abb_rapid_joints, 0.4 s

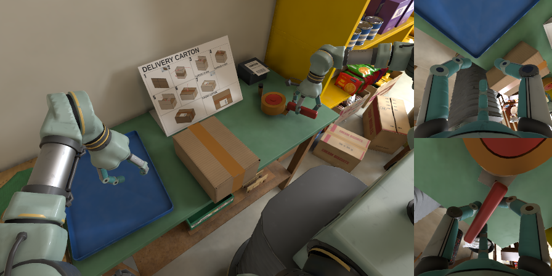R joints 109 62 -124 94 -97 83 -98, 475 -391 50, -2 15 -99, 18 -97 -16, 46, tips 0 -11 148, 29 20 145, -40 25 146. L joints 116 56 -104 90 -104 113 -23, 499 336 223, 0 -18 -98, 94 -32 6, 50, tips 0 32 147, 29 -16 147, -29 -16 147. Torso joints 271. Base. Camera 125 335 733, 52 -35 -78, -57 -82 -2
T_ROB_R: MoveAbsJ [109.3,62.1,-123.9,94.4,-96.9,82.8,-98.4], vmax, fine, tool0;
T_ROB_R: g_MoveTo 46.3;
T_ROB_R: Set_thumb [0.0,-10.9,148.2];
T_ROB_R: Set_index [29.1,20.3,145.1];
T_ROB_R: Set_middle [-40.1,24.7,145.6];
T_ROB_L: MoveAbsJ [116.3,56.0,-103.7,89.7,-104.3,113.1,-22.5], vmax, fine, tool0;
T_ROB_L: g_MoveTo 49.9;
T_ROB_L: Set_thumb [0.0,32.5,146.7];
T_ROB_L: Set_index [28.6,-16.3,146.8];
T_ROB_L: Set_middle [-29.2,-16.2,147.1];
Set_torso [270.7];
Set_base [0.0,0.0,0.0];

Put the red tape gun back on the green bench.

T_ROB_R: MoveAbsJ [108.0,65.0,-124.2,99.7,-103.6,76.6,-93.6], vmax, fine, tool0;
T_ROB_R: g_MoveTo 31.0;
T_ROB_R: Set_thumb [0.0,5.5,138.9];
T_ROB_R: Set_index [31.1,9.2,144.0];
T_ROB_R: Set_middle [-39.4,15.8,145.3];
T_ROB_L: MoveAbsJ [116.3,55.9,-103.7,89.6,-104.3,113.2,-22.6], vmax, fine, tool0;
T_ROB_L: g_MoveTo 49.6;
T_ROB_L: Set_thumb [0.0,32.3,146.6];
T_ROB_L: Set_index [28.5,-16.2,146.7];
T_ROB_L: Set_middle [-29.3,-15.6,147.0];
Set_base [0.1,0.0,0.0];
